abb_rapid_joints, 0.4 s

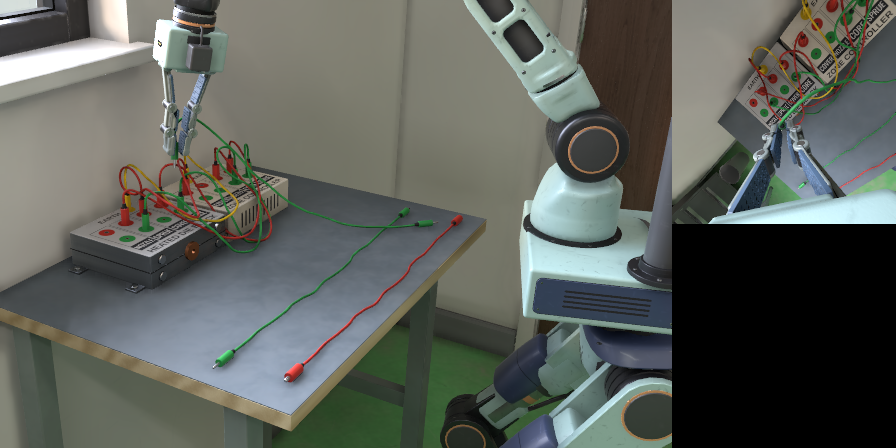R joints -6 34 -4 69 4 67 53, 654 49 219, 16 4 -99, -77 -62 -16, 10. Torso joints 289. Base. Camera 200 1249 640, 15 -90 -40, -98 -18 3
MoveAbsJ [-5.8,34.2,-3.5,69.1,4.3,67.2,53.1], vmax, fine, tool0;
g_MoveTo 10.3;
Set_torso [288.5];
Set_base [0.0,0.0,0.0];

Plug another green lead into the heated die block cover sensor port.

MoveAbsJ [-10.5,38.4,-7.6,71.6,-7.0,57.0,50.5], vmax, fine, tool0;
g_MoveTo 0.0;
